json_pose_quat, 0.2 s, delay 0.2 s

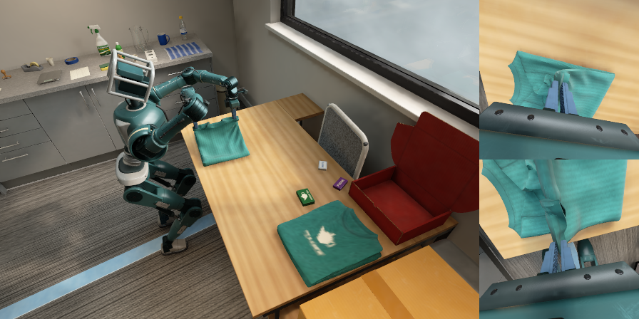R 300 -3 934, 0 1 -100, 1 -100 -1, 9. L 530 0 934, 0 0 -100, 1 -100 0, 6. Base. Camera 224 -1325 1820, 17 72 -67, 95 -30 -8
{"right": {"position": [0.300, -0.003, 0.934], "rotation": [0.003, -1.000, -0.006, -0.001], "gripper": 0.009}, "left": {"position": [0.530, 0.000, 0.934], "rotation": [0.000, -1.000, -0.005, 0.002], "gripper": 0.006}, "base": [0.000, 0.000, 0.000]}

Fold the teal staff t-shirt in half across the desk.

{"right": {"position": [0.301, 0.013, 0.920], "rotation": [-0.024, -1.000, -0.002, -0.003], "gripper": 0.007}, "left": {"position": [0.530, 0.016, 0.921], "rotation": [-0.030, -1.000, -0.008, -0.002], "gripper": 0.005}}
